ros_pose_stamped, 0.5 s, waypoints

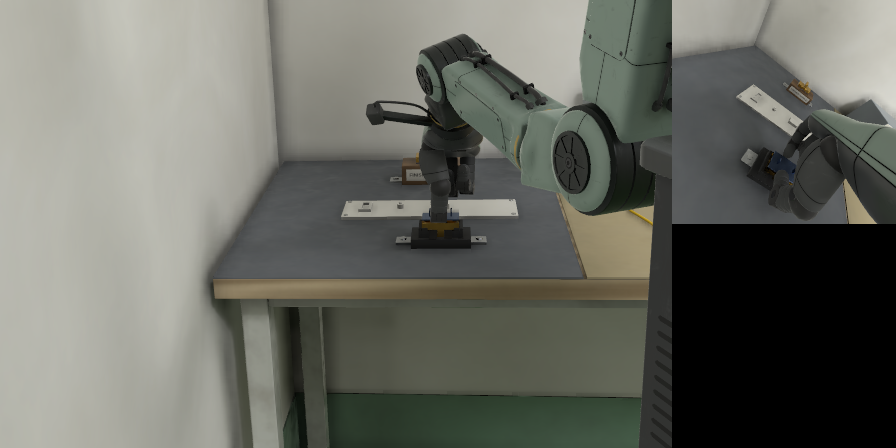R 597 -21 856, -2 2 -100, 90 -44 -3, 13, tips 22 33 129, 24 77 131, 8 54 78, -13 50 69. Camera -588 501 1300, 90 -28 -33, -31 -95 -5
pose: {position: {x: 0.5974, y: -0.0208, z: 0.8559}, orientation: {x: -0.847, y: -0.531, z: 0.004, w: 0.014}}
gripper: {position: 0.0127}
thumb: {thumb_x: 0.0223, thumb_y: 0.0335, thumb_z: 0.1293}
index: {index_x: 0.0235, index_y: 0.0769, index_z: 0.1307}
middle: {middle_x: 0.0083, middle_y: 0.0538, middle_z: 0.0778}
ring: {ring_x: -0.0135, ring_y: 0.0502, ring_z: 0.0694}

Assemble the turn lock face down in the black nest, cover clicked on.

pose: {position: {x: 0.5967, y: -0.0202, z: 0.8538}, orientation: {x: -0.847, y: -0.531, z: 0.004, w: 0.014}}
gripper: {position: 0.0000}
thumb: {thumb_x: 0.0223, thumb_y: 0.0365, thumb_z: 0.1268}
index: {index_x: 0.0244, index_y: 0.0726, index_z: 0.1287}
middle: {middle_x: 0.0083, middle_y: 0.0538, middle_z: 0.0777}
ring: {ring_x: -0.0135, ring_y: 0.0503, ring_z: 0.0693}
